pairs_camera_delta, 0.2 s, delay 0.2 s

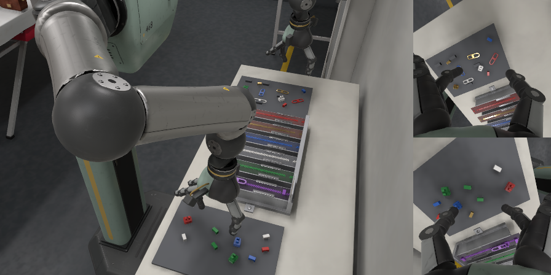R 20 180 832, -7 76 64, -73 -48 49, 80, tips 0 -55 145, 23 103 129, 0 43 145, -23 103 129. L 295 -245 1192, 10 64 76, 66 53 -53, 79, tips 0 54 145, 23 -100 131, 0 -43 144, -23 -100 131. Base. Camera 761, 0 -74 -67

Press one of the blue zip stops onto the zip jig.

R: position x=+0 y=+29 z=+23 rotation rx=+3.2 ry=+6.7 rz=+1.5 grip=-29 thumb thumb_x=+0 thumb_y=+14 thumb_z=-7 index index_x=+0 index_y=-1 index_z=+0 middle middle_x=+0 middle_y=-17 middle_z=-14 ring ring_x=+0 ring_y=-1 ring_z=+0 | L: position x=+34 y=+0 z=+21 rotation rx=-3.2 ry=+7.1 rz=+13.0 grip=-29 thumb thumb_x=+0 thumb_y=-14 thumb_z=-7 index index_x=+0 index_y=-3 index_z=-3 middle middle_x=+0 middle_y=+18 middle_z=-14 ring ring_x=+0 ring_y=-3 ring_z=-3 | base forward=+0 left=+0 turn_left=+0.0
